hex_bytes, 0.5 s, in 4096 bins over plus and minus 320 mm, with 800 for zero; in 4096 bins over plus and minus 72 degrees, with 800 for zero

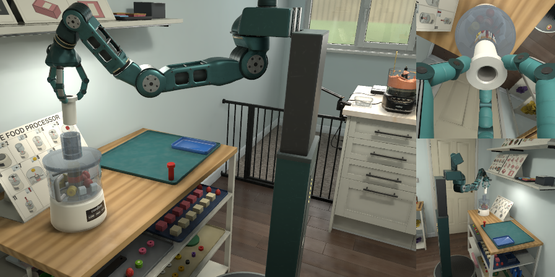R -420 276 1077, 0 100 0, 90 0 -44, 43, tips 0 -29 151, 27 15 152, -26 15 152. Base. Camera 699, 1 35 94, 100 -2 0

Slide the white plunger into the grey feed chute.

7CB81D87B8018077EBCF5800800800800800800807800800800800800
